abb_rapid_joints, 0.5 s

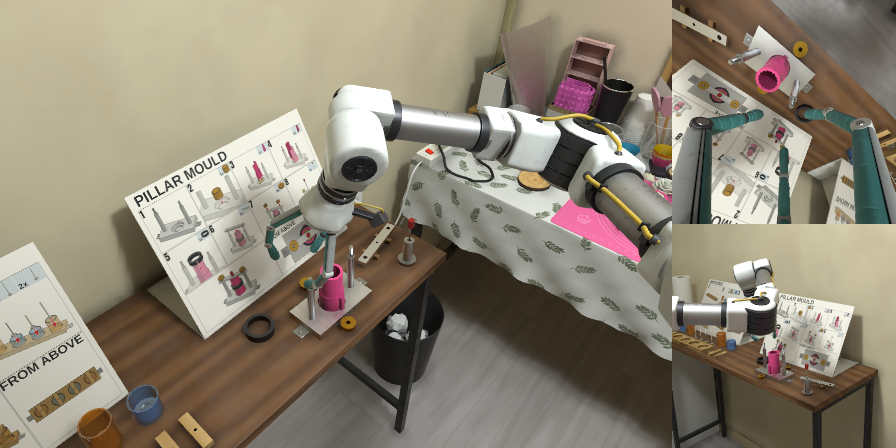R joints 80 62 -66 99 -109 87 132, 618 -319 162, 37 -4 -93, 14 99 1, 71, tips 0 -42 200, 36 21 200, -36 21 200. Torso joints 339. Base. Camera 279 223 798, 34 -68 -65, -90 -45 0
MoveAbsJ [79.6,61.9,-66.2,98.6,-109.0,86.5,132.1], vmax, fine, tool0;
g_MoveTo 71.3;
Set_thumb [0.0,-42.3,199.9];
Set_index [36.4,21.0,199.9];
Set_middle [-36.2,20.9,199.6];
Set_torso [339.2];
Set_base [0.0,0.0,0.0];

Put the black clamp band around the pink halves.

MoveAbsJ [76.8,47.3,-69.7,81.7,-112.1,83.3,139.5], vmax, fine, tool0;
g_MoveTo 72.1;
Set_thumb [0.0,-42.6,199.9];
Set_index [36.8,21.3,199.9];
Set_middle [-36.7,21.0,199.6];
Set_base [0.1,0.0,0.0];
